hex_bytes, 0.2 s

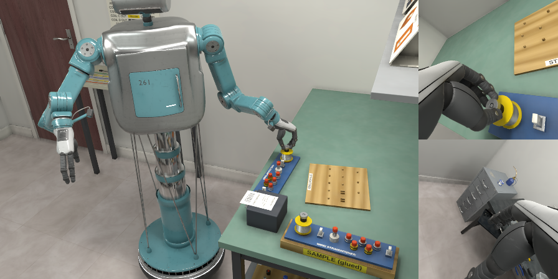R -494 697 1086, 0 100 0, 11 0 -99, 96, tips 15 -12 123, 21 106 124, 4 106 125. L 261 876 1441, 0 100 0, -95 0 -32, 14, tips 16 -32 124, 25 -61 125, 5 -62 124. Base. Camera 1778, -4 49 87, 100 7 0

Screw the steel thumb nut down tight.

8008008008008008000008008008008008008008008008007F17FB8227FD7FB9CAFEC800800800800800800800800800800800800
